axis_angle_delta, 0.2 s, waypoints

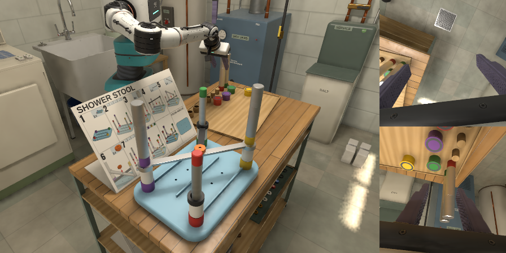R 481 -77 195, 21 62 -76, -94 33 1, 53. L 420 308 341, 0 0 -100, 0 100 0, 128. Base. Camera 504 -1269 618, -12 82 -55, 99 15 0

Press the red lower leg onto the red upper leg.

right position: -0.2 4.5 -1.7; rotation: 0.02 -0.11 0.99 4.5
left position: 0.0 0.0 0.0; rotation: -0.86 0.48 0.20 0.1
base: 0.0 0.0 0.0
